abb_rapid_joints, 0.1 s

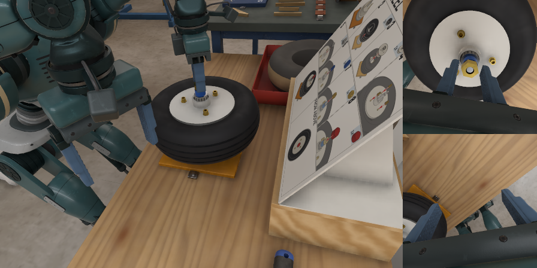R joints 132 52 -115 91 -66 99 -115, 460 -311 255, 1 0 -100, -50 -87 -1, 97. L joints 114 8 -100 75 -65 90 92, 478 -12 200, 0 0 -100, 45 -89 0, 35. Torso joints 260. Base. Camera 685 -541 529, -29 70 -65, 95 30 -10
T_ROB_R: MoveAbsJ [132.2,52.5,-114.9,90.6,-65.6,99.2,-115.4], vmax, fine, tool0;
T_ROB_R: g_MoveTo 97.0;
T_ROB_L: MoveAbsJ [114.0,7.9,-100.1,74.9,-65.3,90.1,92.0], vmax, fine, tool0;
T_ROB_L: g_MoveTo 35.0;
Set_torso [260.0];
Set_base [0.0,0.0,0.0];

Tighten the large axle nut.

T_ROB_R: MoveAbsJ [132.2,52.5,-114.9,90.5,-65.5,99.3,-115.5], vmax, fine, tool0;
T_ROB_L: MoveAbsJ [116.8,7.4,-104.0,74.9,-61.7,87.6,119.7], vmax, fine, tool0;
Set_torso [259.1];
Set_base [0.1,0.0,0.0];
